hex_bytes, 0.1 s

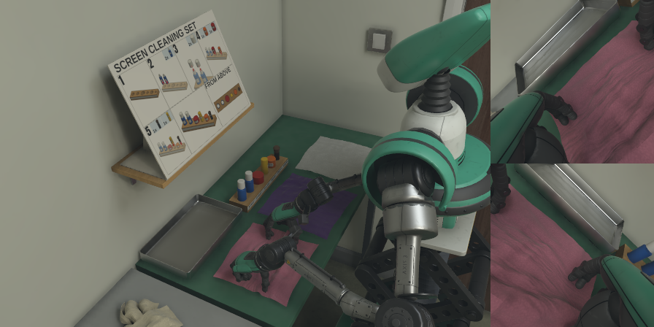R 61 1014 1042, 0 100 -1, -93 0 37, 67, tips 14 7 126, 23 92 127, 6 86 125, -10 40 60, -21 40 55. L -35 1014 877, 0 100 1, 80 1 -61, 67, tips 14 -5 125, 23 -87 126, 6 -87 125, -10 -41 57, -22 -41 52. Base. Camera 1029, -3 57 82, 100 5 0

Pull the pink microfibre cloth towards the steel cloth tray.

8008008008008008008658068117F78017E97F98007EB7FA8018067EC8008008008008008008008008009627FF7E87F98008218007FF81C7FA800800800800800800800800800
